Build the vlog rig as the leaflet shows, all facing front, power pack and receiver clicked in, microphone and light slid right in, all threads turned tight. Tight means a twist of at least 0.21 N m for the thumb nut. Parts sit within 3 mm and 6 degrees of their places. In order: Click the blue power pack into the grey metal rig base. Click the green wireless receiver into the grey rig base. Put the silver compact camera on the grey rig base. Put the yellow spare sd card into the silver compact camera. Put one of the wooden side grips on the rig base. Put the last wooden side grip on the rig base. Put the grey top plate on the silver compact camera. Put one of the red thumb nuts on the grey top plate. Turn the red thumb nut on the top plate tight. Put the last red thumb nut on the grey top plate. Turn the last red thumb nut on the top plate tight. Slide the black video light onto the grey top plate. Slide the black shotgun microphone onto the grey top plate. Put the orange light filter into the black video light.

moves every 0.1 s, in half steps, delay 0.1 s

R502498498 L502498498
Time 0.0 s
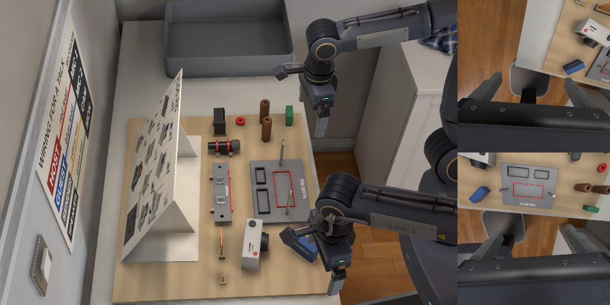C549 R547744487500600500478500597110e624668489 L545752392500600500478500597110e613672359

B501496498
B503486493
B505473487
B507460482
B509451478
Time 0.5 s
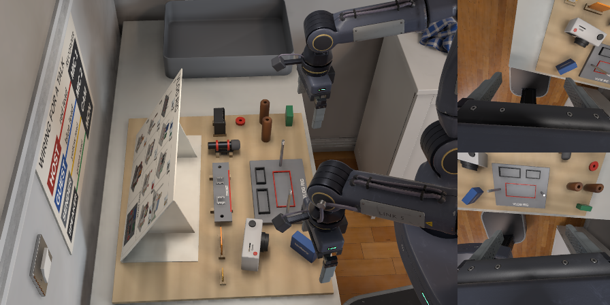C549 R546743497500600500480500598110e623668496 L541752402500600500480500598110e609672365

B510444473
B510441472
B510441472
B509445474
B508452477
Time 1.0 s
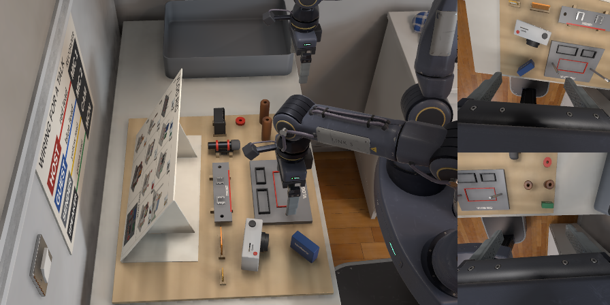C549 R544744538500600500490500600110e620668526 L529752443500600500490500600110e593672398

B507462482
B505475488
B502489495
hold
hold
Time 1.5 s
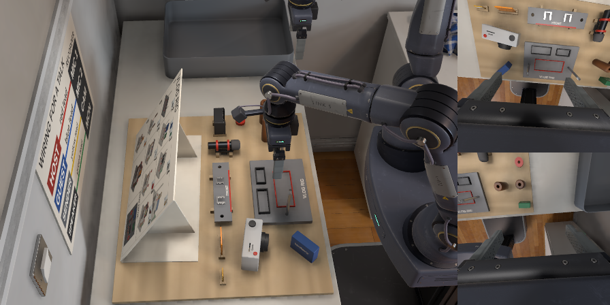C549 R544744556500600500495500600110e620668545 L525752463500600500495500600110e586672418

hold
hold
R498498498502526496500 L502498500
R496496492506552492500 L502498496
R493496490507570486500
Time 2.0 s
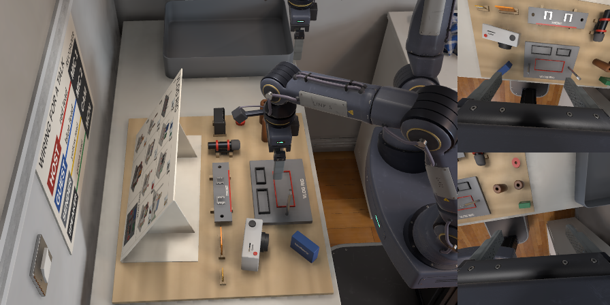C549 R543743556502600501508499600110e619668545 L525751463500600500495500600110e586672418

R491496489507580484500
R491498489505584484500
R493496488501586484500
R493496486497586484500
R491496484495584484500
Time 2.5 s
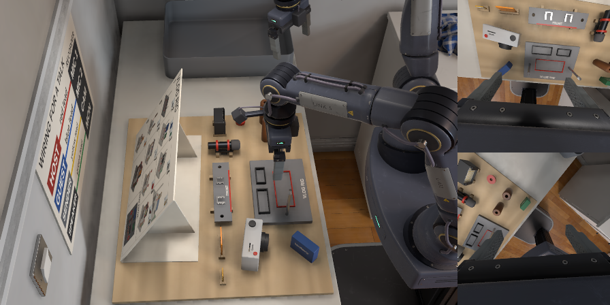C549 R541743553517598496575489565110e608669546 L525752462500600500495500600110e586672418

R489496483493582484500
R485496483491582485500
R481496481489582489500
R473494477486582491500
R456492468484582493500
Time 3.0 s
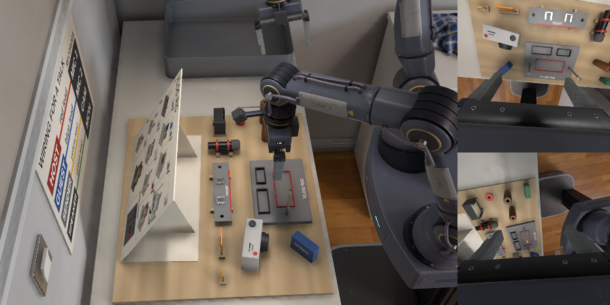C549 R536742549518594472598480495110e600671547 L525752462500600500495500600110e586672418

R438490461484580497500
R420488454486568499500
R409488447490554499500
R403488443492538502500
R405488445494526502500
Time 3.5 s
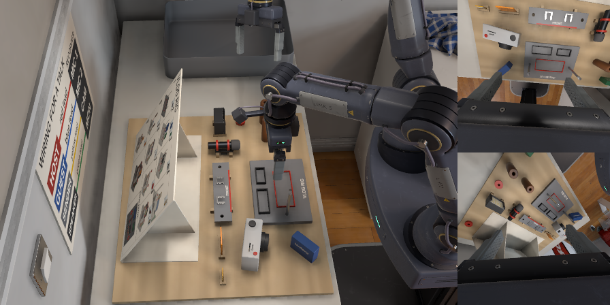C549 R515740537497589455576472441110e593673547 L525752462500600500495500600110e586672418

R407488447496520502500
R409488447498516502500
R409486447498514504500
R409488445498514504500
R409488447498516504500
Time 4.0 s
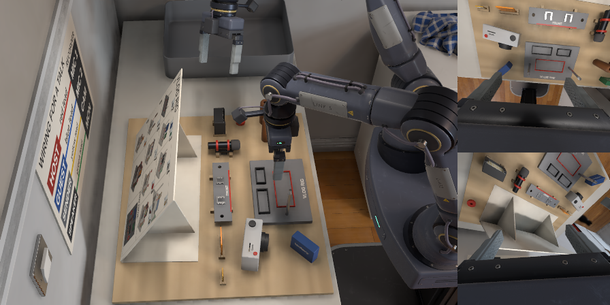C549 R488737523488587453565471430110e575680542 L525752462500600500495500600110e586672418

R409490447498516502500
R411500449498514502500
R418512454498512504500
R446524469498510504500
R471530482
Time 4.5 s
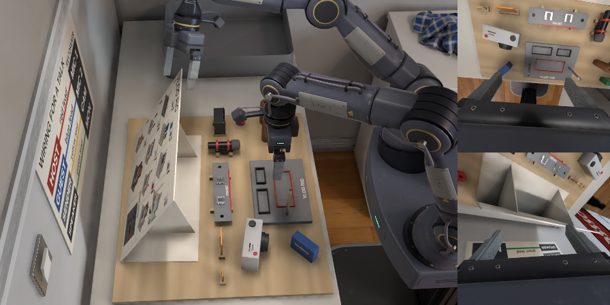C549 R465737510481586453555469422110e555694532 L525752462500600500495500600110e586672418

R490520493
R500506498
hold
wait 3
R504498498
R506496498
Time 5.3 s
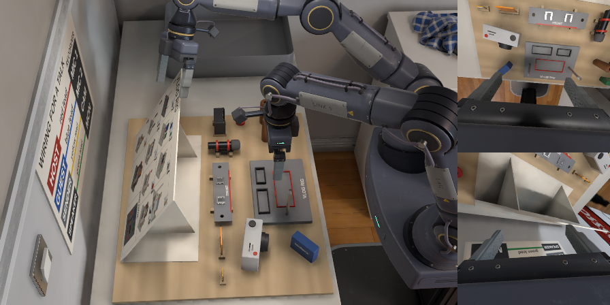C549 R462741509480586453554470422110e552698531 L525752462500600500495500600110e586672418

hold
hold
hold
R516474503500498500460 L513514485500510500460
R531452512502496500500 L524532469500524500460
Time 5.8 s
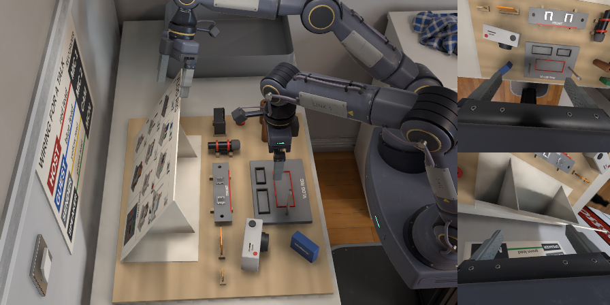C549 R463741509480586453555470422110e553697531 L525752462500600500496500600110e586672418

R563464523502492500500 L534548456500536500460
R588496535502486498500 L541558448500544500460
R598518541502484498500 L543564444500546500460
R596534541504486498500 L541564442500546500469
R594540539504486498500 L543564442500546500500
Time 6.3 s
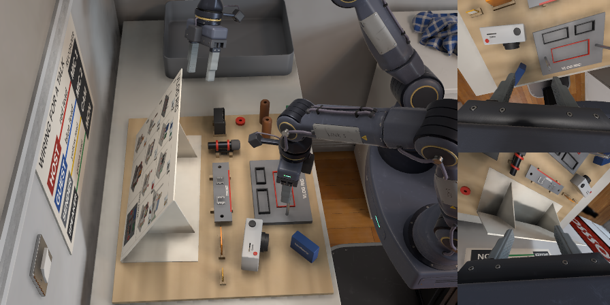C549 R483738518485587452562471428070e567684538 L535768449500600500533500594057e589671409

R592540537504486498500 L543562444500546502500
R596542539504484498500 L541560446500544500500
R594540539502484498500 L534552456500536500500
R592542541504482498500 L522544471500524500500
R594540541506476498500 L511530485500512500500
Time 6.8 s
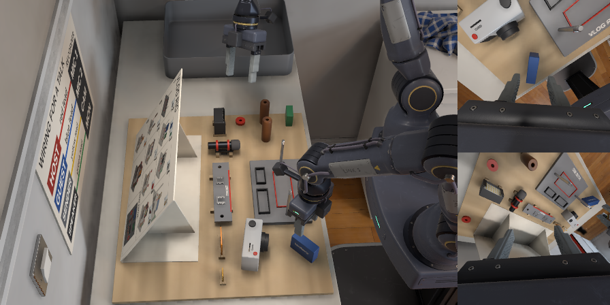C549 R508750529493588454572473436070e585675544 L544784435500600500567500575047e590671401

R596540541508464498500 L504516492
R594540539510450499500 L504504498
R584536538514434501500 L502500500
R566528531516424503500
R549520525518416505500
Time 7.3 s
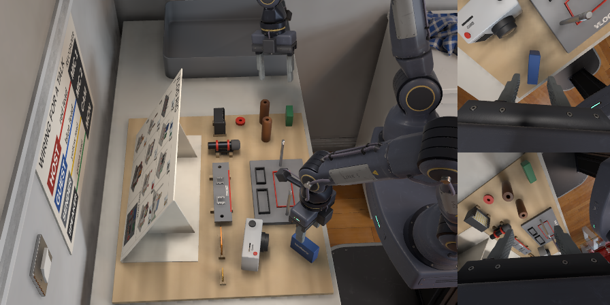C549 R532761539511593464594478472070e595672547 L545787434500600500569500572047e588672401

R533512518516414509500
R523508515513418511500
R519506515511416513500
R515506513509416515500
R513508511507414516500
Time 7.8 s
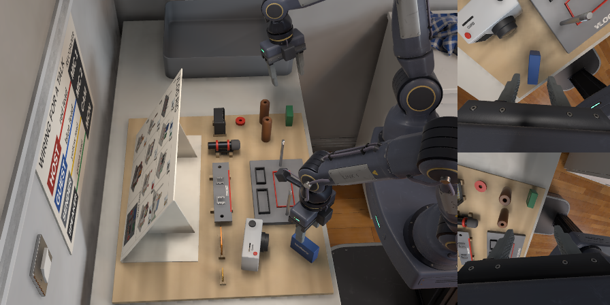C549 R540764545520597490587487547070e597671546 L545787434500600500569500572047e588672401

R514512509503416518500
R514518509499414518500
R514534509497416518500
R512554507495418516500
R510572503495436512500
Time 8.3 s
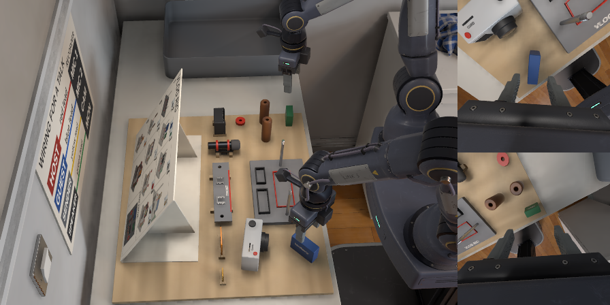C549 R543771547505600502528497596070e605670546 L545787434500600500569500572047e588672401

R506580500496458508500
R504566500498480504500
R504544500500494502500
R504520500
Re496504508
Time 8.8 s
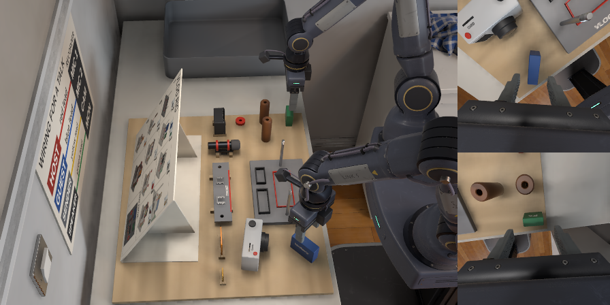C549 R544788548500600500501500600070e598672549 L545787434500600500569500572047e588672401

R502498498
hold
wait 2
L504498498
hold
hold
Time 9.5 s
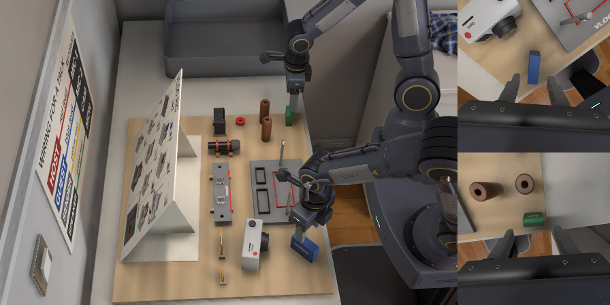C549 R544788547500600500501500600070e598672550 L545787434500600500569500572047e588672401

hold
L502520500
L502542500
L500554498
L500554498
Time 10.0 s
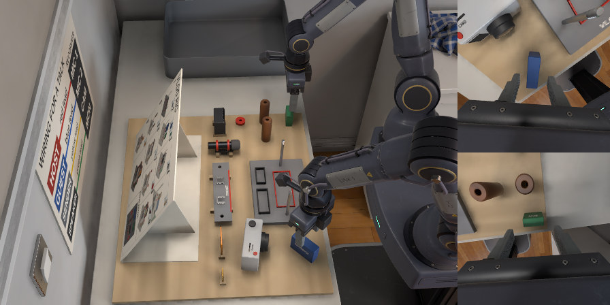C549 R544788547500600500502500600070e598672550 L545793434500600500569500572047e585673402

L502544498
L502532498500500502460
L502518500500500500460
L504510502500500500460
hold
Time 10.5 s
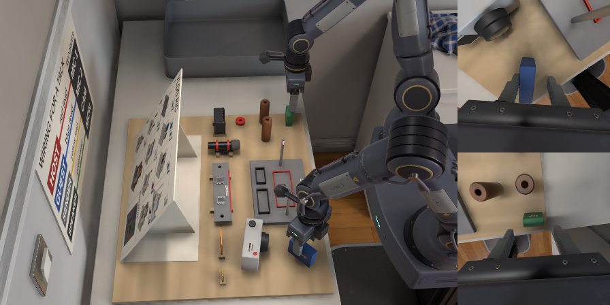C549 R544788547500600500501500600070e598672549 L545802434499600499569501573048e577677407

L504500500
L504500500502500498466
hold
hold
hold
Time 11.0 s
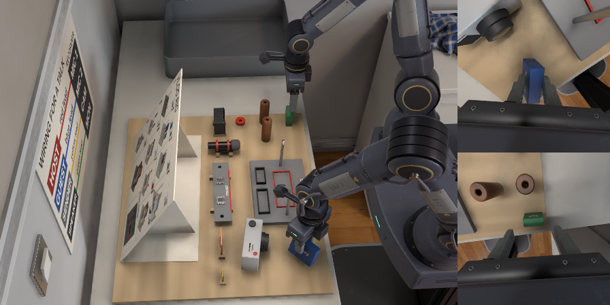C549 R544788547500600500501500600070e598672549 L544802433499600499569501573029e577677407

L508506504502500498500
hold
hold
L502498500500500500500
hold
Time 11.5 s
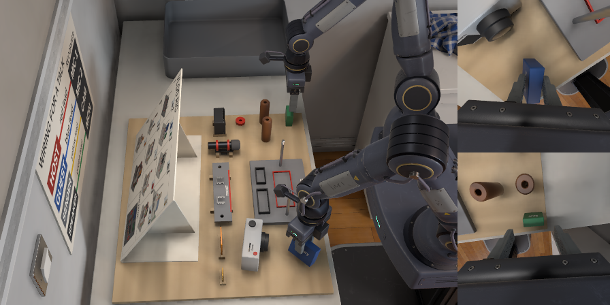C549 R544788547500600500501500600070e598672549 L544802433498600498569502573028e578677407

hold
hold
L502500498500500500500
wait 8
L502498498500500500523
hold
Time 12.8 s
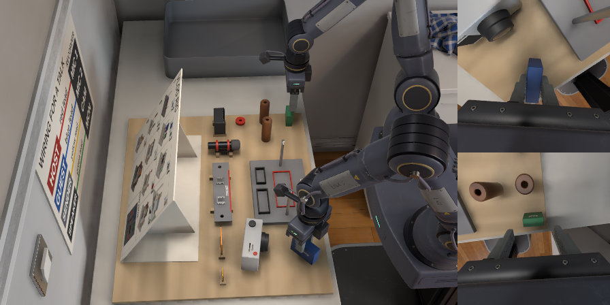C549 R544788547500600500501500600070e598672550 L544801434498600498569502573023e578677407

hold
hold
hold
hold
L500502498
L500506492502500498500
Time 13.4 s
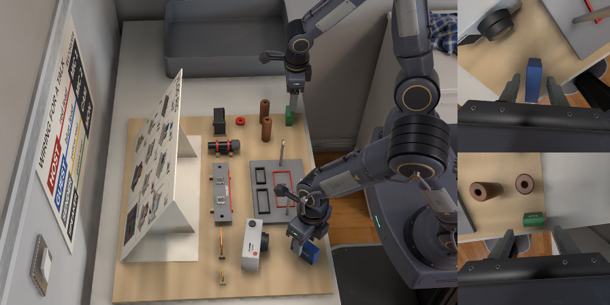C549 R544788547500600500501500600070e598672549 L544801433498600498569502573046e578677407

L499508488
L497504484502500498500
L495500486
hold
L500498498
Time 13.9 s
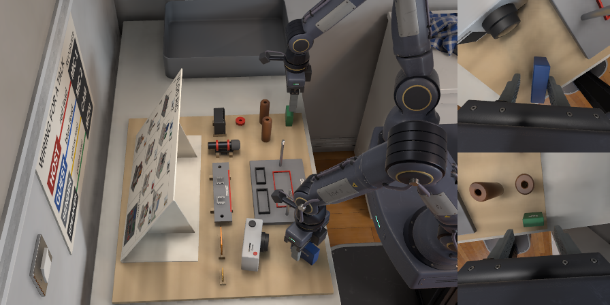C549 R544788547500600500501500600070e598672549 L543803430500600500569500573046e577678404

hold
hold
L510500507
L515500513500500500460
L513498511500500500460
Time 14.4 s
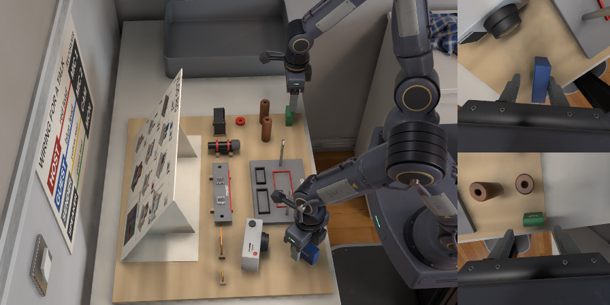C549 R544788547500600500501500600070e598672550 L544803431500600500569500573046e577678405

L506498502500500500460
hold
L502500498500500500462
hold
hold
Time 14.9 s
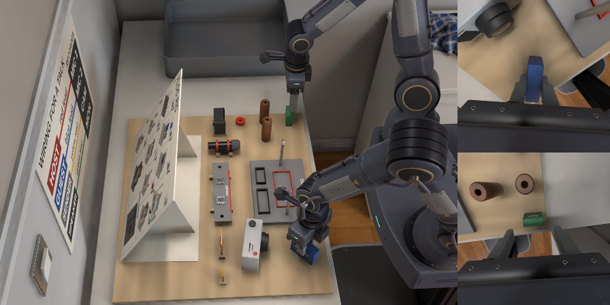C549 R544788547500600500501500600070e598672550 L545802432500600500569500573023e577677405

hold
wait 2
L502474500
L500444502
L498416506500504502500
L495400510500506500500
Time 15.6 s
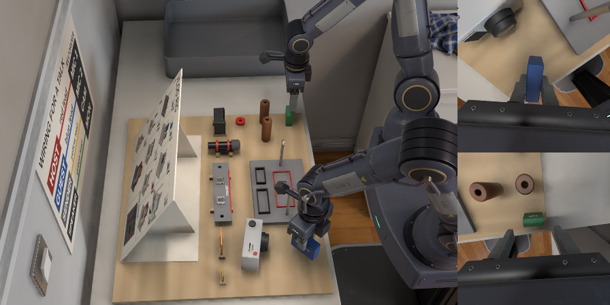C549 R544788547500600500501500600070e598672549 L545794433500600500569500572023e582675403

L489396519500512500500
L480404531500518500500
L467414548500528500500
L459432564500538500500
L452458576500546500500
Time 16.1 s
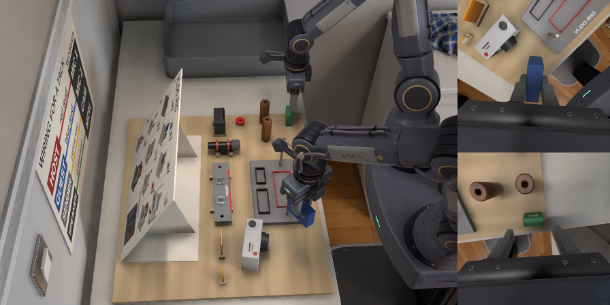C549 R544788547500600500502500600070e598673550 L539769442500600500581501558023e593670400

L448484583500550500500
L446512583500550500500
L448536579502548500500
L459562566502538502500
L469580548502528502500
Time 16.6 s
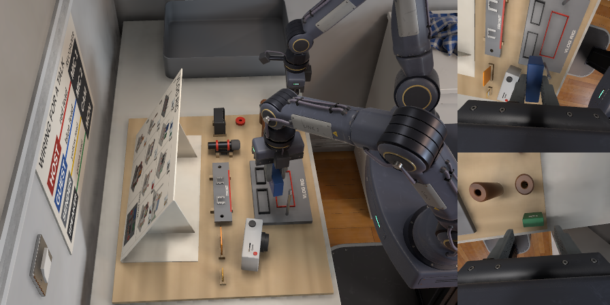C549 R544788547500600500501500600070e598672549 L525771464501600500599500517023e576677412

L483586527502518502500
L491584512500510502500
L498568504
L500546500
L502522498
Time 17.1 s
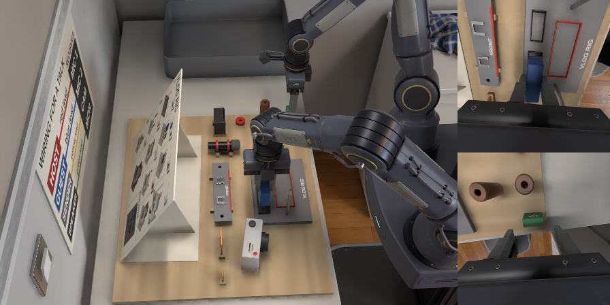C549 R544788548500600500501500600070e598672549 L521792470500600499600500505023e563688421

hold
hold
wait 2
L502508496502500500500
L502516496
L502520498
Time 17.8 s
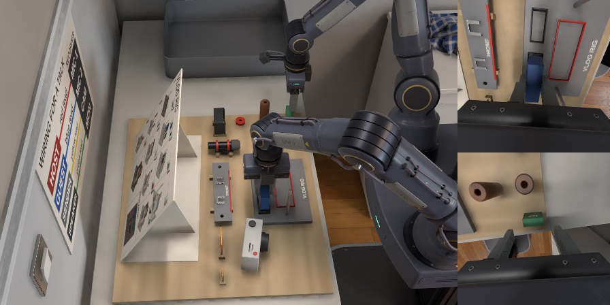C549 R544788548500600500502500600070e598672549 L521796469500600500600500505023e562690421

L502518498
L502520498
L502524498
L502522498
hold
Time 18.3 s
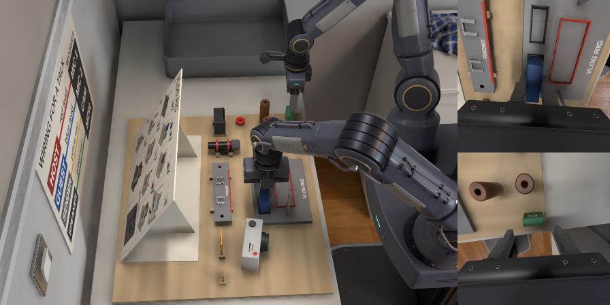C549 R544788547500600500501500600070e597672550 L521799470499600500600501505023e561691422

L502504498
L502494498
L502492498
hold
hold
hold
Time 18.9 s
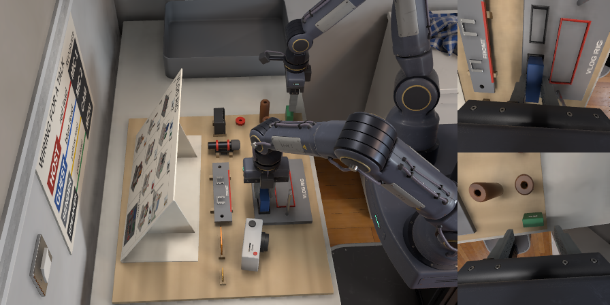C549 R544788548500600500502500600070e598673549 L521798470500600500600500505023e561691422

L502496498
L502498498500500500510
L502500498
hold
hold
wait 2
